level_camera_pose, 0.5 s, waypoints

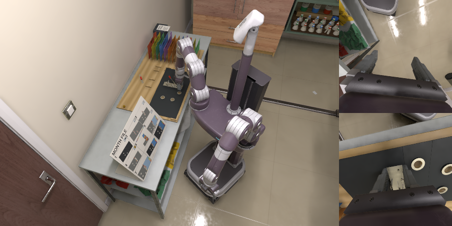R -8 1456 1295, -1 100 0, -32 0 -95, 40. L 128 1368 445, 0 100 0, 66 0 -75, 94. Base. Camera 1482, -5 81 58, 100 6 0
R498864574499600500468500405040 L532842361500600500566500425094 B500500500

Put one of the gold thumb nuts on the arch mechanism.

R498864574499600500468500405052
